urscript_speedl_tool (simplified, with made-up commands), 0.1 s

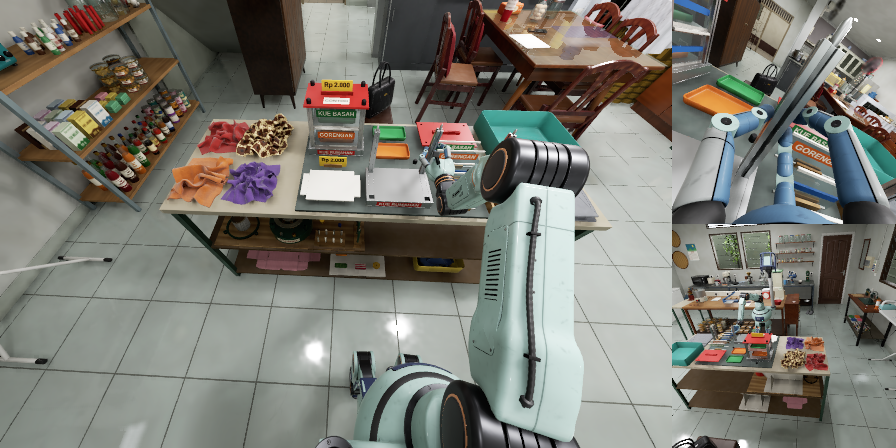R 360 544 685, 0 0 100, 100 -1 0, 20, tips 0 -21 148, 12 10 146, -13 10 146. Base. Camera 1507, 0 84 55, 100 0 0

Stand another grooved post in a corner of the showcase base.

speedl(in_tool([-0.050, 0.000, 0.004, 0.00, 0.00, 0.00]), a=5)
rq_move(246)
set_thumb([0.000, 0.000, 0.000])
set_index([0.000, 0.000, 0.000])
set_middle([0.000, 0.000, 0.000])
set_base([0.000, 0.000, 0.00])
